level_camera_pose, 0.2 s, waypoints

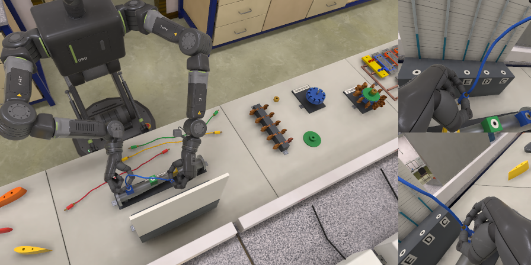R -181 1016 362, 70 45 -56, -62 0 -78, 2, tips 17 34 106, 18 59 108, 6 45 62, -10 43 56, -22 42 51. L -33 1021 388, -65 65 -40, -52 0 85, 2, tips 17 -34 106, 18 -58 108, 6 -45 62, -10 -43 55, -22 -42 51. Base. Camera 1120, 6 86 51, 100 -7 0
R455754341570545444438500422002t500500500i500500500m500500500r500500500l500500500 L492755347435565460448500585002t500500500i500500500m500500500r500500500l500500500 B500500500

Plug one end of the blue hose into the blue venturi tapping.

R455755341570545445438500422000t502509495i502491495m500499501l501499501 L492755347435565460448500585000t502492496i501507497m500501501l501501501
